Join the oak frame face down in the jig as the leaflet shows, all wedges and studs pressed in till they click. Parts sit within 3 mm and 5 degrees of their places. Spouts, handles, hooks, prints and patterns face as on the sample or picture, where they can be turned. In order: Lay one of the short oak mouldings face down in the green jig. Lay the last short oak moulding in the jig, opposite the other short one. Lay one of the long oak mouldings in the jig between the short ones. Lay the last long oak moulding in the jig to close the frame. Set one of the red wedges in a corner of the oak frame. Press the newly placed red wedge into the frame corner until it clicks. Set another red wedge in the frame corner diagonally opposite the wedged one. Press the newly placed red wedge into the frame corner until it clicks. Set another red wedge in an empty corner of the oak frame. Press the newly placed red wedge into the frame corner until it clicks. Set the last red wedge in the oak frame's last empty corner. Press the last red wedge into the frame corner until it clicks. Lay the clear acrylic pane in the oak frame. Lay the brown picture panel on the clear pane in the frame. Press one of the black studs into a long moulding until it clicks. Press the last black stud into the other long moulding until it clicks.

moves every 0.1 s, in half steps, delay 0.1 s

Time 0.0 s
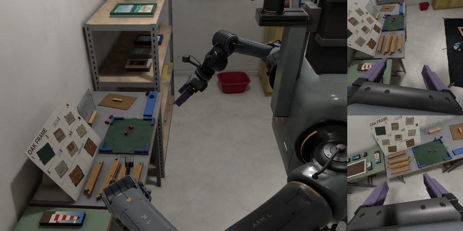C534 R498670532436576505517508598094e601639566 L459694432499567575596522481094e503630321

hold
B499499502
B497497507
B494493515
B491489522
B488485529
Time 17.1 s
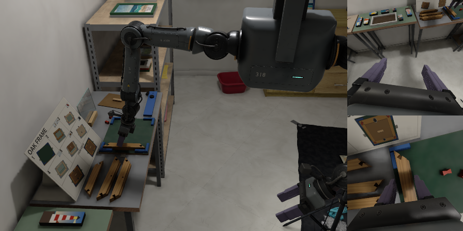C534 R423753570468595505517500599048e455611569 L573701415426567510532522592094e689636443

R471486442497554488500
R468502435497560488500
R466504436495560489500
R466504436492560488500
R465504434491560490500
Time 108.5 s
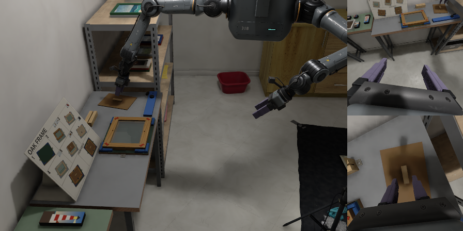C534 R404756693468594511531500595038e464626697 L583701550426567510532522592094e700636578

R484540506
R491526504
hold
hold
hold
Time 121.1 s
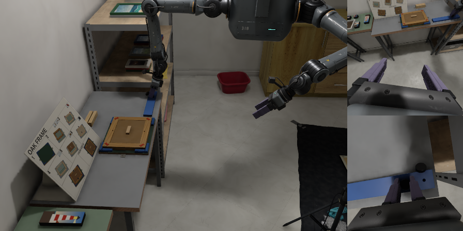C534 R455762699466594503508500600027e464621701 L583701550426567510532522592094e700636578

R498436461500488500500
R498446429500478500500
R497472399500470500500
R496490380500464500500
R499494373500462500500
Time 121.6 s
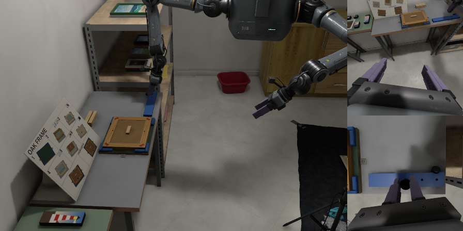C534 R454750681466594496489500599027e465610703 L583701550426567510532522592094e700636578

R497494374500462500500
R498494376500462500500
R498494376500462500500
R497494374500462500500
R498494376500462500500
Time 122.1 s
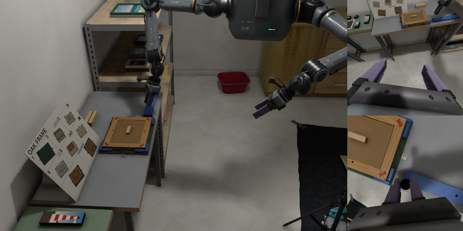C534 R453748643470594483450500587027e464620698 L583701550426567510532522592094e700636578

R498494376500462500500
R499494377500462500500
R499494377497462499500
R498494390497466499500
R498496412500472500500e502534453
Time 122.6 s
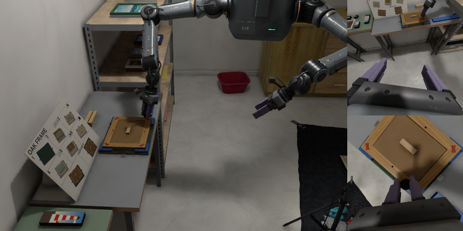C534 R453747612477594474425500566027e463631690 L583701550426567510532522592094e700636578

R499504438500482500500
R497512463498490501500
R497516485500496500500
R498510497
hold
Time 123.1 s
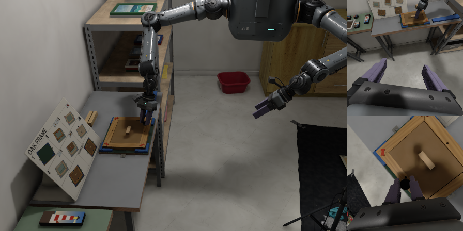C534 R452749600481594472417500556027e464639681 L583701550426567510532522592094e700636578

hold
hold
hold
R494518492
R490534485
R494536487
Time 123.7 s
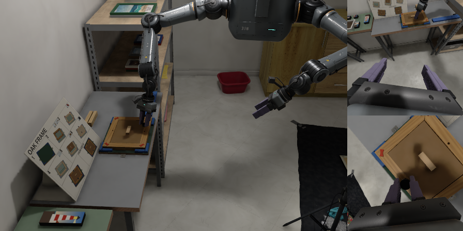C534 R451752599481594472418500557027e464640680 L583701550426567510532522592094e700636578

R496528493
R496522498
R499516498
R500508500
R500502500
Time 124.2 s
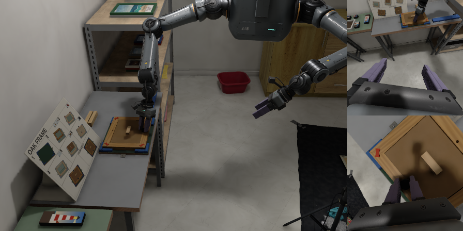C534 R450758598481594472418500557027e466645676 L583701550426567510532522592094e700637578

hold
R500500500
hold
R501506502
R501514502
R503518501
R504524502
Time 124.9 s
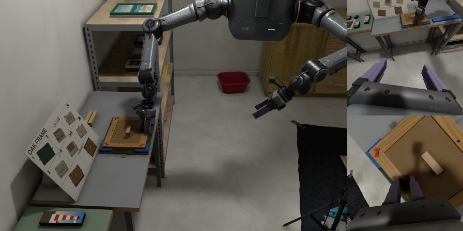C534 R450759598481594471418500557027e466645676 L583701550426567510532522592094e700636578

R505530504
R505534504
R505536504
hold
hold
R505524504
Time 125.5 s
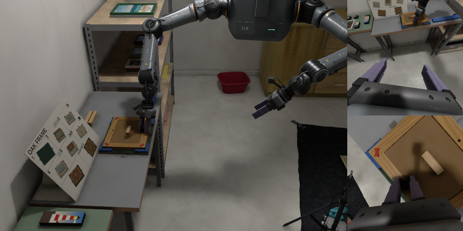C534 R450759598481594471418501557027e466646676 L583701550426566510532522592094e700637578

R502516503
R501508502
R500500500503500501511
R500498500
hold
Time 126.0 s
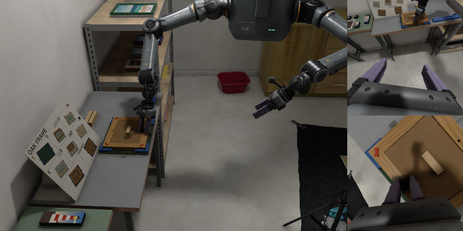C534 R450759598480594472418500557034e466646676 L583701549426567510532522592094e700637578

hold
hold
hold
R500480500
R501460504
R496448529503506498500
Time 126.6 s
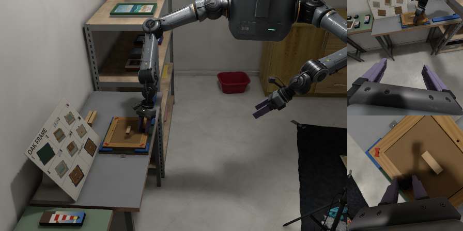C534 R451757598480594472418500557038e466645676 L583701550426567510532522592094e700636578

R494450559507516496506
R490472593509524492500
R490494618511528488500
R492504631513530487500
R491504629513532487500
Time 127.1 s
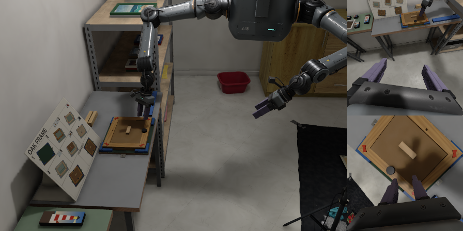C534 R448748621483597483430500571044e463630690 L583701550426567510532522592094e700636578

R492504628513532487500
R491502627510532486500
R492502628509532484500
R491502627509532484500
R493502625508530483500
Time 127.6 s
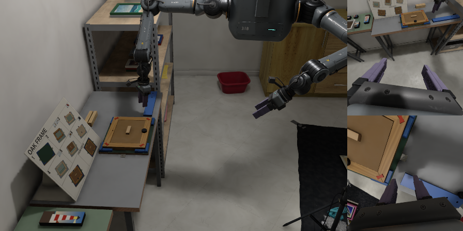C534 R446749653492600495452500588044e464619698 L583701550426567510532522592094e700636578

R493502625506530484500
R491500627506532484500e508474523
R493500625505532482500
R493502623503530483500
R494502620502530484500
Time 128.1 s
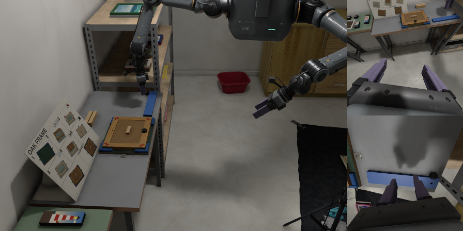C534 R444749691509600502484500599044e466610705 L583701550426567510532522592094e700636578

R495502600500526486500
R495506575501518490500
R500516543501510494500
R505520518501506497500
R503514505
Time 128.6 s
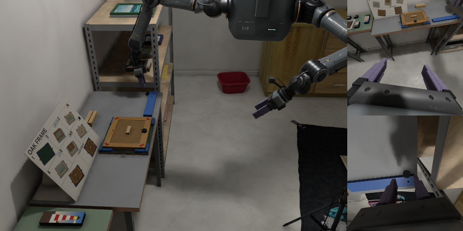C534 R443751711519598500502500600044e466614704 L583701550426567510532522592094e700636578

hold
hold
hold
hold
R503522501500504500500
R507546500500506500500
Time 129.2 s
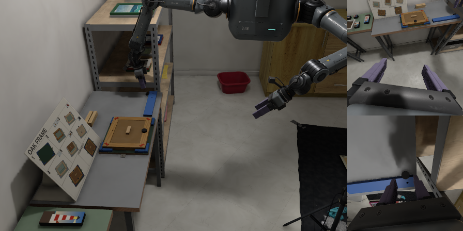C534 R444752712519598500502500600044e465614704 L583701550426567510532522592094e700636578

R513558498500506500500
R512556499500506500500
R507544500
R506528501
R503512501
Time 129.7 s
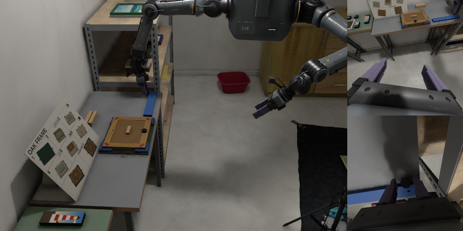C534 R446766712519598499507500600044e465627700 L583701550426567510532522592094e700636578

hold
hold
hold
hold
R500500500500492500500
R500500500500484500500
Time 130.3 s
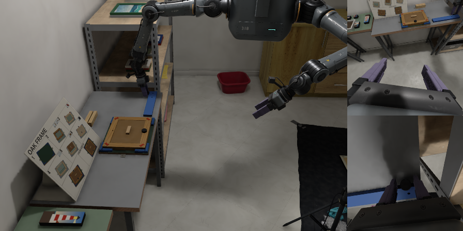C534 R446767712519598499507500600044e465628700 L583701550426567510532522592094e700636578

R501500497500482500500
R502500499500484500460
R500500500500490500460
R500500500500496500460
R500500500500500500460
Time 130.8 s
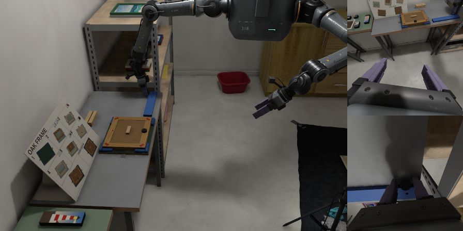C534 R446767712519598501493500600028e464628700 L583701550426567510532522592094e700636578

R500500500500500500472
R500500500
R500496500
R500478500
R499458496
R490442475499498503500
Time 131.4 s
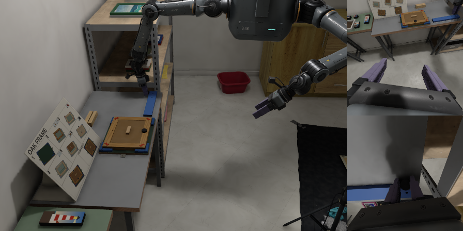C534 R446764712519598501493500600027e465623701 L583701550426567510532522592094e700636578

R481438447500496507500
R472456415501492512500
R463480392497488514500
R461492381497488517500
R460492380498488518500
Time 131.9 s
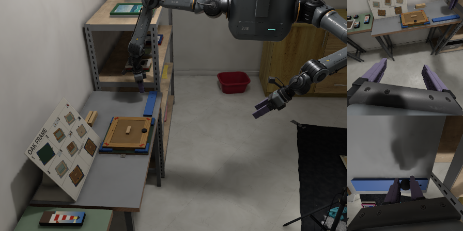C534 R440753694511599501487500599027e465614703 L583701550426567510532522592094e700636578

R460492380498488518500
R460492380497488517500
R461492381497488517500
R460492380495488518500
R460492380495488518500
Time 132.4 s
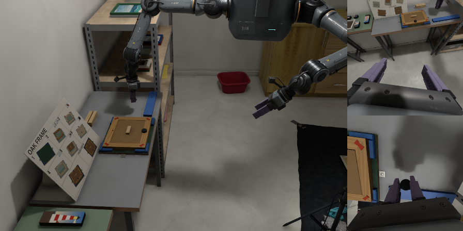C534 R430751661494600499476500597027e464622697 L583701550426567510532522592094e700636578

R460492380495488518500
R460490380494488516500
R460490380494488516500e502542438
R460490380494488516500
R461490381494488516500
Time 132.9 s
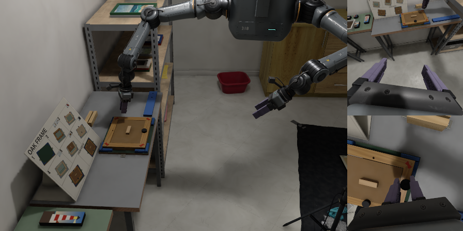C534 R419748628480598492465500594027e463634684 L583701550426567510532522592094e700636578

R468494403496490515500
R476498425495492513500
R480508453
R485516478
R493512493498498501500
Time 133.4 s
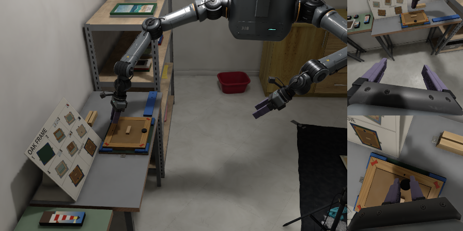C534 R411748604470594486457500590027e466643668 L583701550426567510532522592094e700636578

hold
hold
hold
hold
R491518497
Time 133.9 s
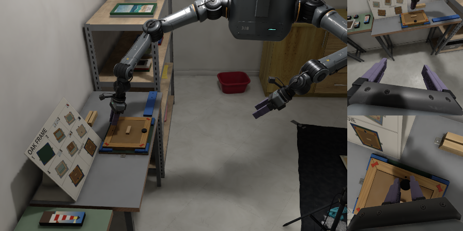C534 R410749603469594485456500590027e467644666 L583701550426567510532522592094e700636578

R480536492
R484538491
R489528495
R493522500
R498516501
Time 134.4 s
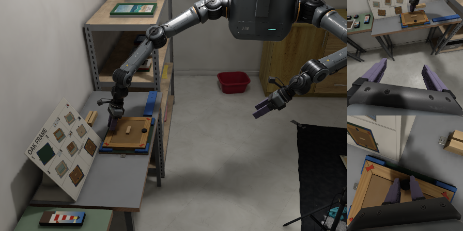C534 R406757602469594485457500590027e472652657 L583701550426567510532522592094e700636578

R502508499
hold
hold
R501508502
R501514502
R504518502
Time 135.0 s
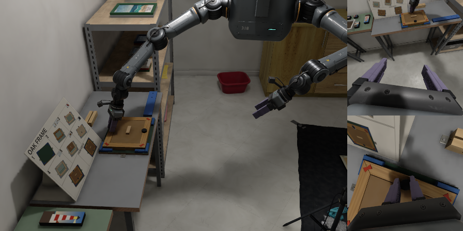C534 R406759602469594485457500590028e473653656 L583701550426567510532522592094e700636578

R502522503
R505528504
R505532504
R505532504
hold
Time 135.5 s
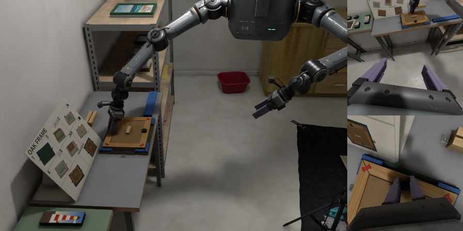C534 R406760602469594486457500590028e474654655 L583701549426566510532522592094e700636578

hold
R505524504
R502514503
R501506502
R498498501498500501511
hold
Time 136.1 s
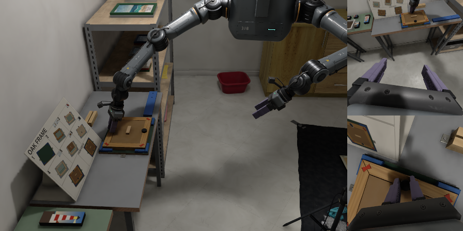C534 R406760602469594486457499590027e473653655 L583701549426567510532522592094e700636578

R498498501
hold
hold
R502500499
hold
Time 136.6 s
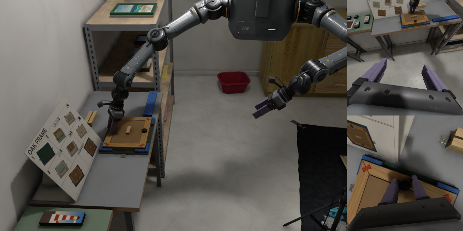C534 R406759602469594485457500590038e473653656 L583700550426567510532522592094e700636578

hold
hold
R500480500
R501458502
R509434506
R523420513501502497540
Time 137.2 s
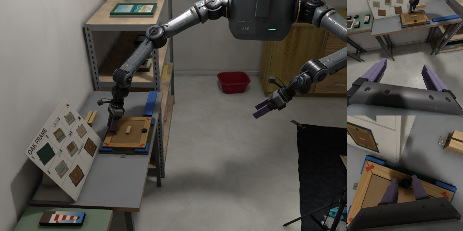C534 R407753602469594485457500590038e468647663 L583701550426567510532522592094e700636578

R542418523501500497540
R556422530500500500540
R563426537500500500540
R561430534500500500540
R547444526502500499540
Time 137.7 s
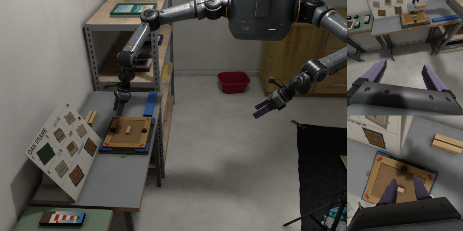C534 R420731610468594485457500590058e463630684 L583701550426567510532522592094e700636578

R533462516501500497529
R517480508
hold
hold
hold
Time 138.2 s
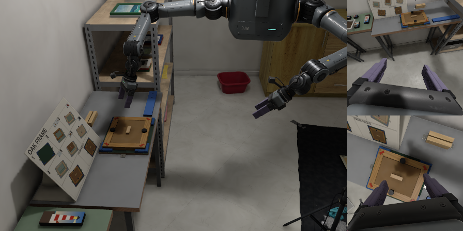C534 R426724613469594485457500590094e463626688 L583701550426567510532522592094e700636578

hold
hold
hold
hold
hold
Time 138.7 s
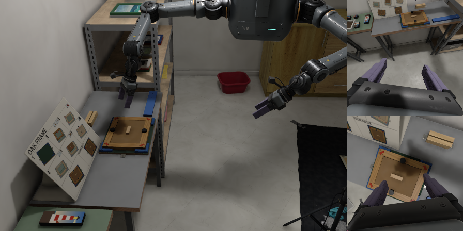C534 R426724613469594485457500590094e463626688 L583701550426567510532522592094e700636578

hold
hold
hold
hold
hold
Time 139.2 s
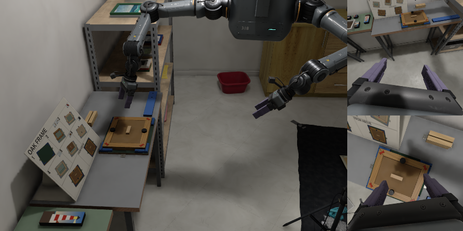C534 R426724613469594485457500590094e463626688 L583701550426567510532522592094e700636578

done
